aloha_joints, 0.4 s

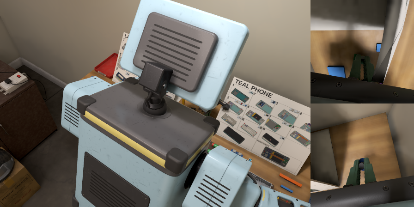R joints 66 73 -57 81 77 -52 6, 535 -570 63, 44 0 -90, 0 -100 0, 10. L joints 87 3 -81 61 64 -86 -46, 546 5 13, 2 4 -100, -97 23 -1, 8. Torso joints 454. Base. Camera -305 -291 1075, 53 40 -75, 59 -81 -1
[1.519, 0.050, -1.415, 1.065, 1.109, -1.503, -0.798, 0.08, 1.150, 1.282, -0.990, 1.406, 1.351, -0.911, 0.096, 0.09, 0.454, 0.000, 0.000, 0.000]

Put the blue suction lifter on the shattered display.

[1.530, 0.061, -1.407, 1.090, 1.116, -1.525, -0.789, 0.06, 1.151, 1.283, -0.990, 1.407, 1.350, -0.911, 0.097, 0.00, 0.454, 0.000, 0.000, 0.001]
